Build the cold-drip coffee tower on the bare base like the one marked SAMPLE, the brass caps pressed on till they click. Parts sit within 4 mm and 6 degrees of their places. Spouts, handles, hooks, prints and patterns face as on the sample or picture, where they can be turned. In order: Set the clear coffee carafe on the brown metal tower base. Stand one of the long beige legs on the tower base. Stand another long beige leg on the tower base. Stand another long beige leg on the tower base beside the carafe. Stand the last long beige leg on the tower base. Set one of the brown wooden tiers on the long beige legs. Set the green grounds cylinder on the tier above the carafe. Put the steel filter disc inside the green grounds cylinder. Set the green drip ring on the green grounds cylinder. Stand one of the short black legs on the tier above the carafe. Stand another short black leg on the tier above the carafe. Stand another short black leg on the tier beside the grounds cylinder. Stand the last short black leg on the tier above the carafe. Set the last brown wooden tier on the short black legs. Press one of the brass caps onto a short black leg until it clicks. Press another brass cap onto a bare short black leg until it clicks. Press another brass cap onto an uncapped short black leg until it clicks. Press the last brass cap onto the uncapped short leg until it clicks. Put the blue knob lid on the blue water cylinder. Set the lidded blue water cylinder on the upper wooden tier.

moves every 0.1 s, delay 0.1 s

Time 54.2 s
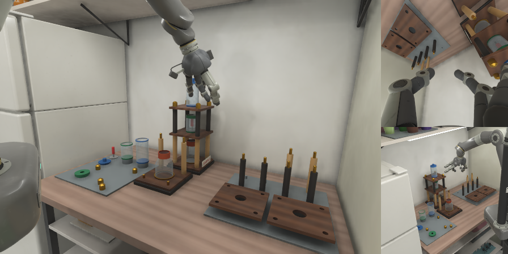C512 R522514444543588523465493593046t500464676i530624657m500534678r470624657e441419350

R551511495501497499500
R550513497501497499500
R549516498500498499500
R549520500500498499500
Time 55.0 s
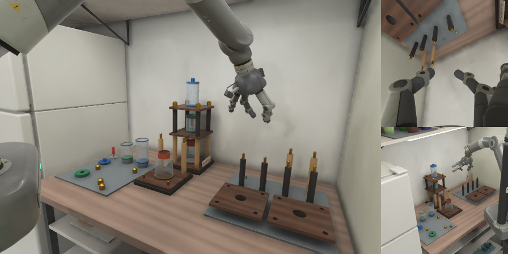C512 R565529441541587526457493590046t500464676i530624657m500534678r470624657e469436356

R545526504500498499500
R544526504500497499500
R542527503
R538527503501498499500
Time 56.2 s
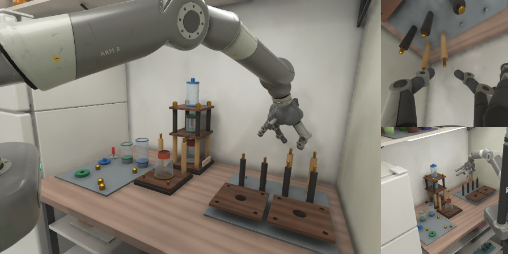C512 R597553443541586529452494588046t500464676i530624657m500534678r470624657e493470363

R500509501t500503500m500497500
R501517501t500505500m500495500
R501524501
R500526500t500505500m500495500
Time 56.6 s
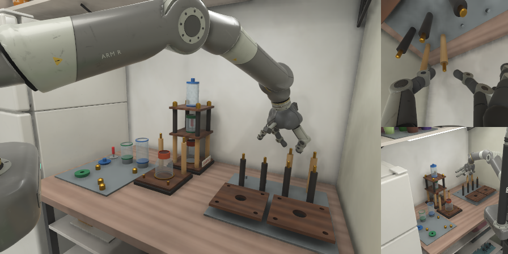C512 R597558444541586529452494588040t500467676i530624657m500531678r470624657e494472364

R500523500t500505500m500495500
R500516500t500505500
R500508500t500505500m500496500
R499502499500499500500t500505500m500496500
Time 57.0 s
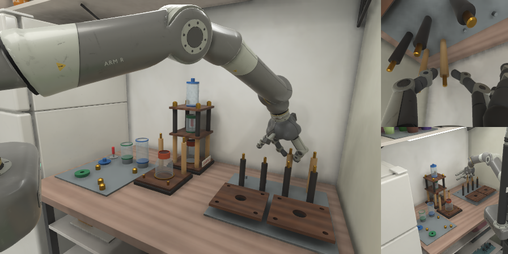C512 R597567444541586529452494588030t500473676i530624657m500526678r470624657e495476365

R500499500t500505500m500496500
Rt500505500m500496500
Rt500505500m500496500
Rt500505500m500496500
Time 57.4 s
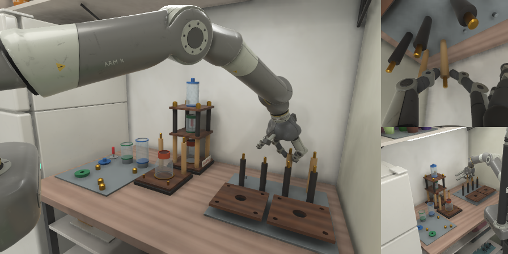C512 R597567444541586529451494587020t500478676i530624657m500521678r470624657e495477364

Rt500505498i500499501m500492497
Rt500515493i500495504m500475489r500496503
Rt500524488i500493506m500461479r500493506
Rt500526487i500492506m500459477r500493506
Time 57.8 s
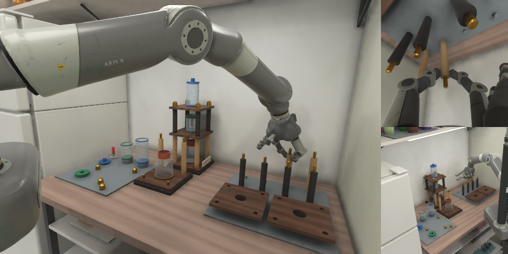C512 R597567444541586529451494587016t500481675i530621659m500520677r470622660e495477364

Rt500526487i500492506m500459477r500492506
Ri500492506r500492506
R500498500i500492505r500492506
R500490499i500492505r500492505
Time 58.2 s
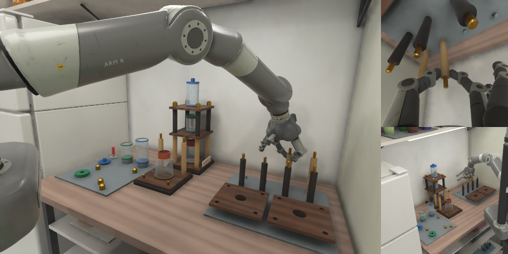C512 R597567444541586529451494587015t500481675i530612667m500519677r470613667e495477364

R500479499i500492505
R498465499i500492505r500497502
R497455500i500492504r500495503
R492449499i500492504
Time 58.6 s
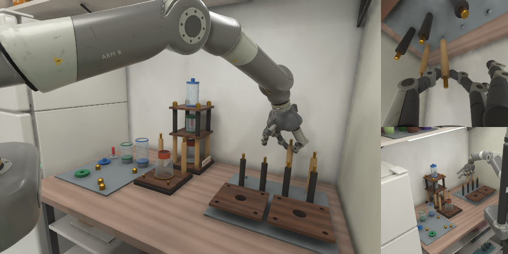C512 R596555443541586529451494587015t500481675i530602673m500519677r470606671e494472363

R487449497i500494503r500498501
R480451495r500499500
R472456494
R463464493r500498501
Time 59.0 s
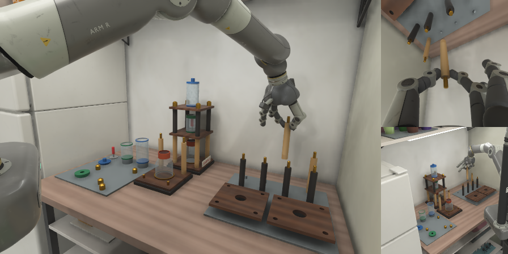C512 R589533442541586529451494587015t500481675i530595676m500519677r470602673e488457360

R456474491r500496502
R450484490
R447491490500499501500
R446496491
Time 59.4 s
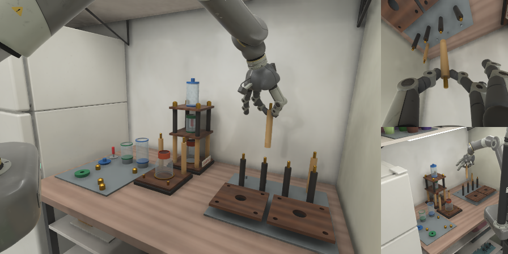C512 R569523439542586530451494587015t500481675i530595676m500519677r470598675e474438353

R447498492r500498501
R446499494499499501500
R446500495
R446502496500499501500
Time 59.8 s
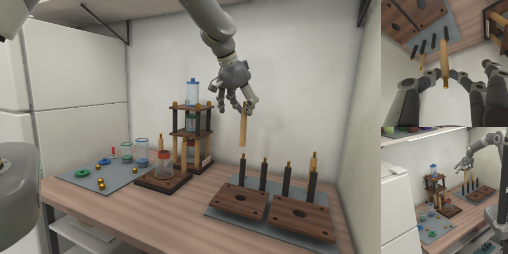C512 R545522436541586530450494586015t500481675i530595676m500519677r470597676e458425348

R446503498500498501500
R446504499
R446505500
R446505502499499501500
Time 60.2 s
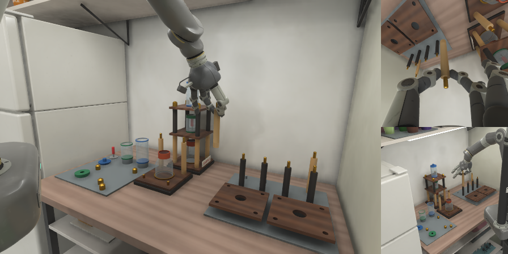C512 R521524436540586531448493585015t500481675i530595676m500519677r470596676e444418344

R446506504
R447507505500498500500
R447508507
R447508509500499501500
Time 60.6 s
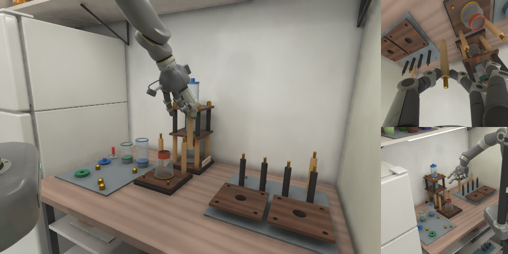C512 R497527438540586532446493584015t500481675i530595676m500519677r470596676e433414342

R447509510
R448510512500499501500
R449511514500498501500
R452518515
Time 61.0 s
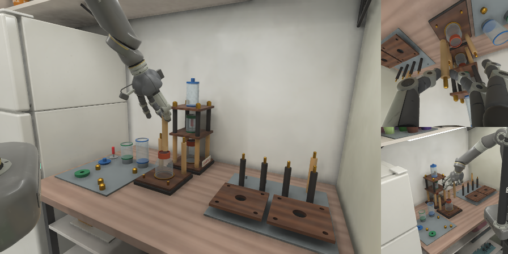C512 R474531444539586533445493583015t500481675i530595676m500519677r470596676e427413343

R456525514500499500500
R464534511500499500500
R474538508
R485536504500499501500
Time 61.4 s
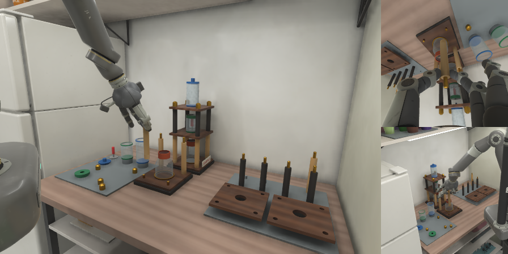C512 R456543450538586533444493583015t500481675i530595676m500519677r470596676e425416352

R493529501
R499518499
R500509500e503503507
Re503501503
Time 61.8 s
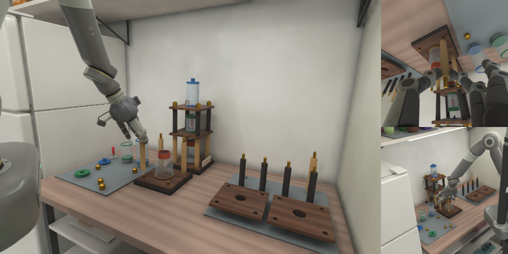C512 R453554451538587533444493582015t500481675i530595676m500519677r470596676e425420362

hold
hold
hold
R500500500
R500501500
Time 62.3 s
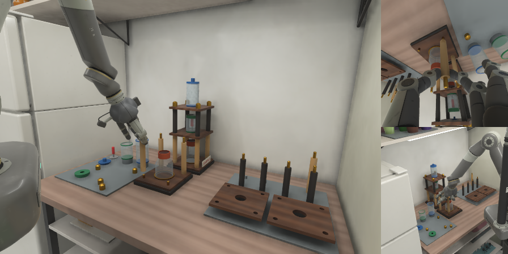C512 R453555451537587533444493582015t500481675i530595676m500519677r470596676e426420363

R500503500501500499500
R500505500
R500505500
R501505500
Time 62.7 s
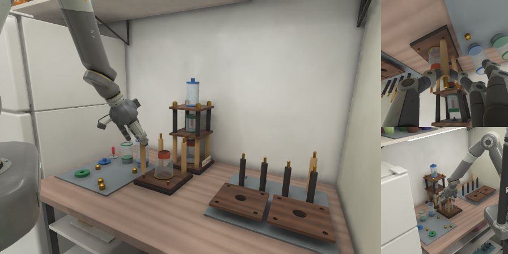C512 R453556451538586534444492582015t500481675i530595676m500519677r470596676e426421364

R500505500
R500505500
R500504500
R500504500
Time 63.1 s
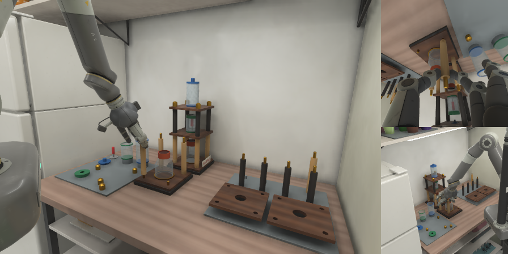C512 R454559451538586534444492582015t500481675i530595676m500519677r470596676e426422366

R500505499
R500505499
R500506500
R500507500
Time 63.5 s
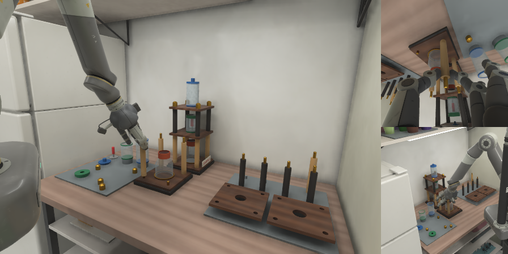C512 R453560451538586534444492582015t500482675i530595676m500519677r470596676e425423367

R500507500
R500508499
R500509499
R500509500
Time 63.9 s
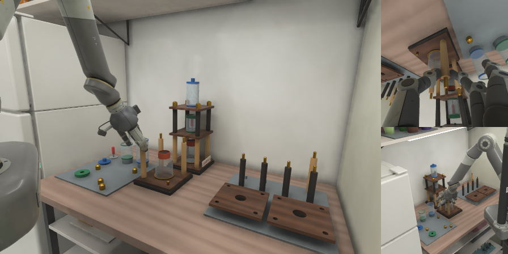C512 R453562451538586534444492582015t500482674i530595676m500520677r470596676e425423368

R501509500
R501509500
R500510499
R500512499
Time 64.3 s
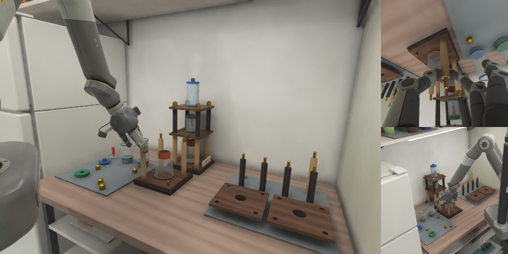C512 R454563451538586535444492582014t500482674i530595676m500520677r470596676e425424370

R500501501500500500500
R500500500499500500500
hold
hold
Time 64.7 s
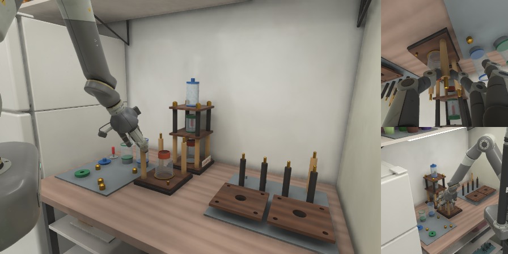C512 R454563451538586534444492582014t500482674i530595676m500520677r470596676e425424369

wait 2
R500501499t500520491m500468485
Rt500507497m500488496
Rt500499500m500501500
Rt500498500m500501500
Rt500497500m500502500
R500499500t500496500m500503500
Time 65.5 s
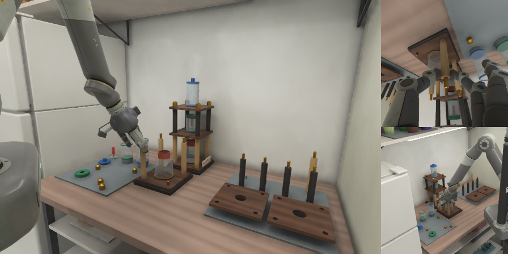C512 R454563451538586534444492582019t500480674i530595676m500522677r470596676e425424369

R501491500t500485501i500515492m500512500r500514492
R502481499i500520489r500517490
R508471497i500519488m500508500r500516490
R516466494i500515489r500514489
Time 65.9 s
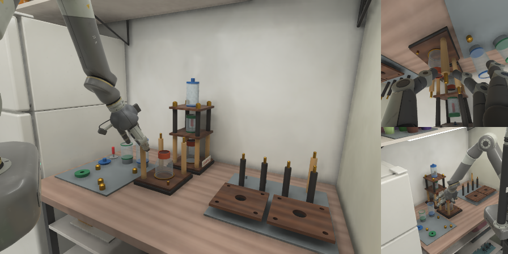C512 R454559451538586534444492582039t500469675i530607670m500531678r470607670e425422366

R527468490500501500500i500511491r500512491
R536473486500502500500r500509493
R543481484i500504497r500505496
R547488483500501500500i500502498
